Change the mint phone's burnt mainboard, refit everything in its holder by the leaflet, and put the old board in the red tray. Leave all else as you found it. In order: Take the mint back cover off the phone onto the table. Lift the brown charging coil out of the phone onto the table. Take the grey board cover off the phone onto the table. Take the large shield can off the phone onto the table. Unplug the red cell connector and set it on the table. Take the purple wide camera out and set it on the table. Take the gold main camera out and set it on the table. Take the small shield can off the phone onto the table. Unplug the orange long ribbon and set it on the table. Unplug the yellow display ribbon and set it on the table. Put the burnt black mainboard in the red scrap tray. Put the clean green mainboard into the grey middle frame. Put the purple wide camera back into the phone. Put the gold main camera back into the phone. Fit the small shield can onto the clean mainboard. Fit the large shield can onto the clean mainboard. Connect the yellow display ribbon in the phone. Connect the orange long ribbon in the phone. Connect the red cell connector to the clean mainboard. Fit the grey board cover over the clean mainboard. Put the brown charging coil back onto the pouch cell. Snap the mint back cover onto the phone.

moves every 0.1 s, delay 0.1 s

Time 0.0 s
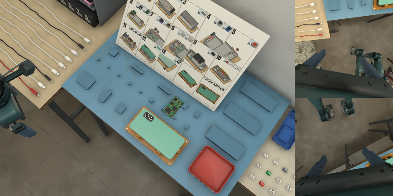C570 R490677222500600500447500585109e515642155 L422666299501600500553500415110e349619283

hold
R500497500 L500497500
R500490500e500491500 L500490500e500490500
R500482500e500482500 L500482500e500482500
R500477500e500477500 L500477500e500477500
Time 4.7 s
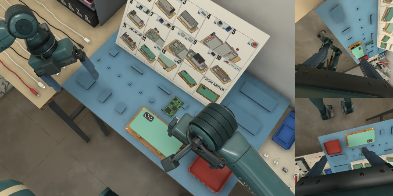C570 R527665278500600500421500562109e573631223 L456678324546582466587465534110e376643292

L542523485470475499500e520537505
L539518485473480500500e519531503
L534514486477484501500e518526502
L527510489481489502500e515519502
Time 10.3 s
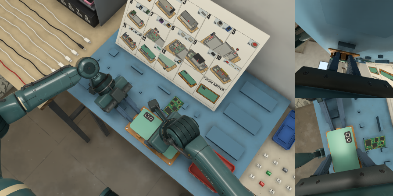C570 R506708298474594520562500578077e564655225 L491712311564558450562500579026e397672293

R503491500
R513493504
R523495508
R519497506
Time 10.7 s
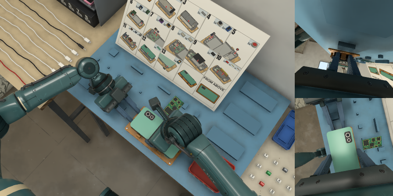C570 R510704299475595520562500578077e565653225 L491712311564558450562500579026e397672293

R508498502
hold
R501500500
hold
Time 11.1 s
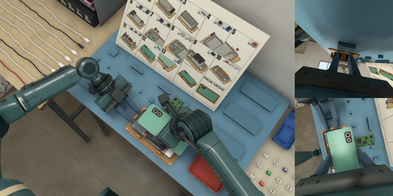C570 R513704300474595520562500578077e566653224 L491712311564558450562500579026e397672293

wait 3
R501500499
R502500498
hold
R501500499
hold
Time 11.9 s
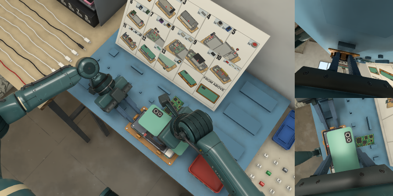C570 R513704300474594520562500578077e566653224 L491712311564558450562500579026e397672293

hold
R511500497500500501504
R523501494
R537501491
R546502489501499500500
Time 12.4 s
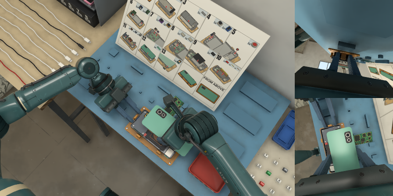C570 R519704298474594520562500578077e571653220 L491712311564558450562500579026e397672293

R552502488
R552502487500500500500
R552502487
R551502489
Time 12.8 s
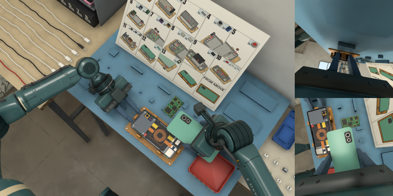C570 R540705294474594521562500579077e580652210 L491712311564558450562500579026e397672293

R550502498
R548502510
R541504520
R531507525
